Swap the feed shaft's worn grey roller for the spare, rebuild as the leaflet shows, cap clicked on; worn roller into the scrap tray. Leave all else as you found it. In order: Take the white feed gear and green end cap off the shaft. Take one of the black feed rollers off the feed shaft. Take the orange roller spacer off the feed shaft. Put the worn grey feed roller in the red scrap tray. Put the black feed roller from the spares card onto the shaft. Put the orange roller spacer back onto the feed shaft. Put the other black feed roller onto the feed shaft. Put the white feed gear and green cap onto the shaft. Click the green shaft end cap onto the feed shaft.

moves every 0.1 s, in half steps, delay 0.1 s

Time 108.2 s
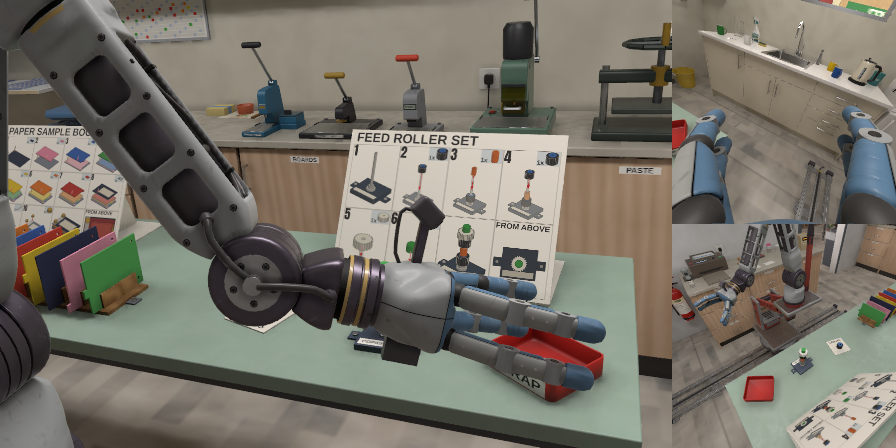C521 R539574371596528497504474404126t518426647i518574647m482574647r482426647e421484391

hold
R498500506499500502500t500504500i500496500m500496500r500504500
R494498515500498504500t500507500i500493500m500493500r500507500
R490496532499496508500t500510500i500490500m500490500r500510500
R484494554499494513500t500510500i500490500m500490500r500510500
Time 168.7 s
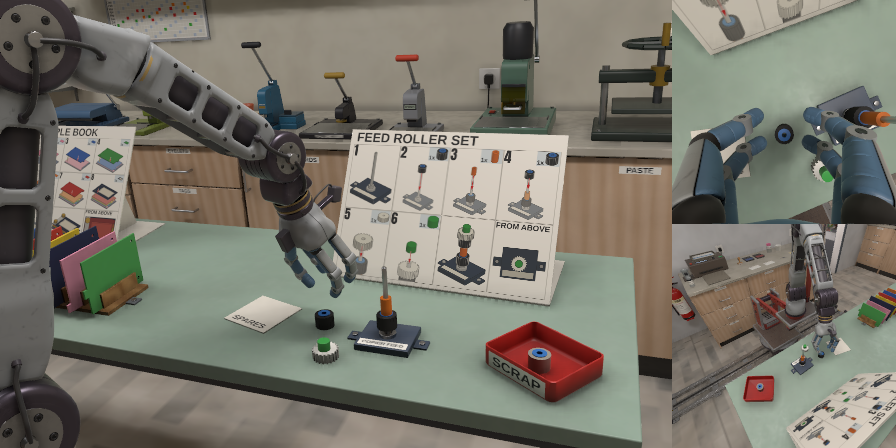C521 R488619495525594524571500429043t519470646i518530646m482529647r482471646e415508423

R500534500
R500514500
hold
hold
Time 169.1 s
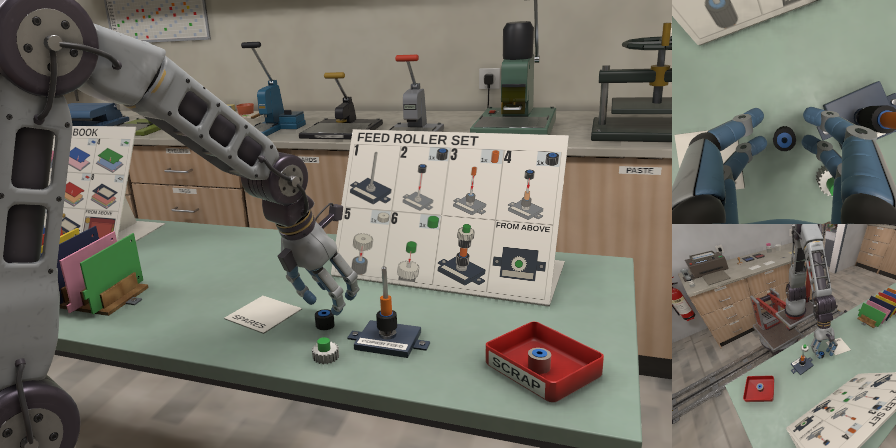C521 R487626495525594525571500430043t519470646i518530646m482529647r482471646e418510426

hold
R500510500
R498522499
R498532499
R498528499
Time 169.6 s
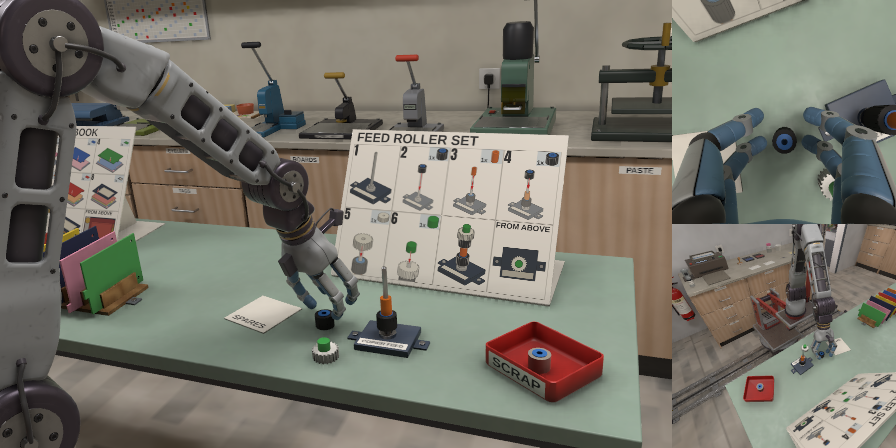C521 R487629495525594525571500430043t519470646i518530646m482529647r482471646e419510427

R500518500
hold
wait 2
Rm500491502r500509502
Rm500486499r500513499
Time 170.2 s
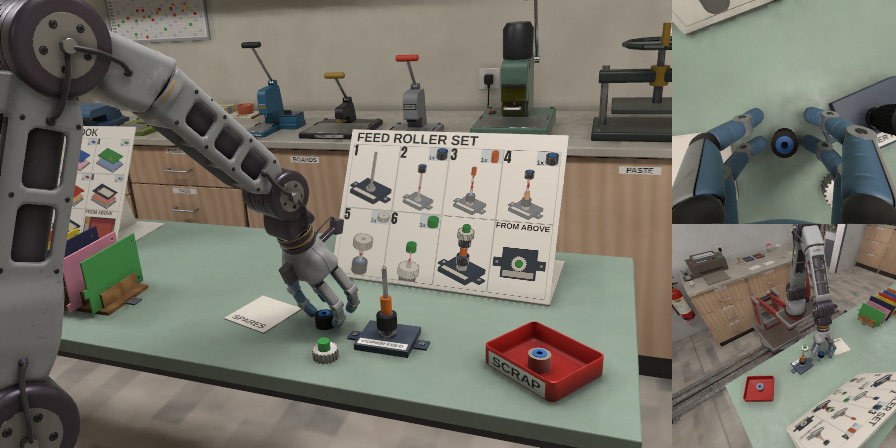C521 R487632495525594525571500430043t519470646i518530646m482529647r482471646e421511429

Rm500485498r500514498
Rm500484495r500516496
Rm500482493r500517494
Rm500482494r500517494
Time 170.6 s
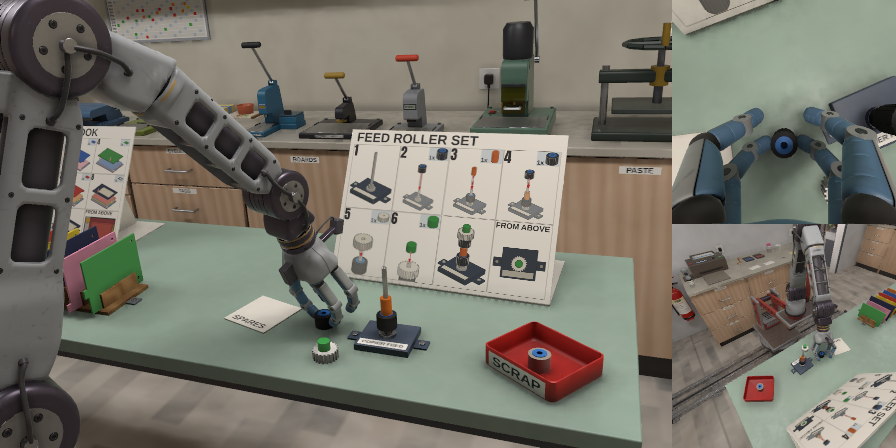C521 R487631495525594525571500430043t519470646i518530646m482522647r482478647e421511429

hold
Rr500517494
hold
hold
R500486500
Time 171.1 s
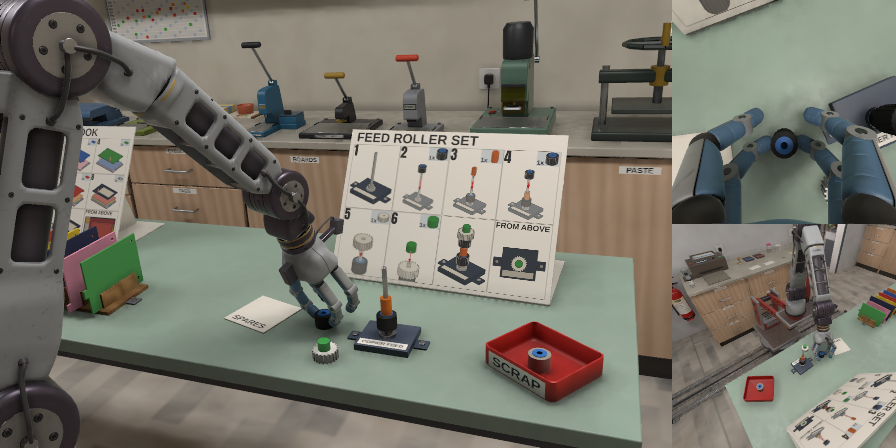C521 R487631495525594525571500430043t519470646i518530646m482521647r482479647e421511429

R500468500
R500438500
R500416500
R500394500
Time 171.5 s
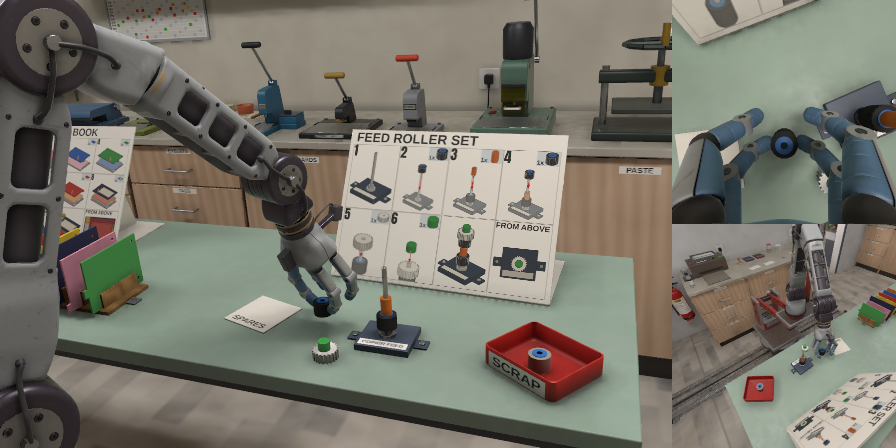C521 R487623495525594525571500430043t519470646i518530646m482521647r482479647e418509426

R503388499
R514390491500502500500
R531400480500506500500
R557426464500514500500
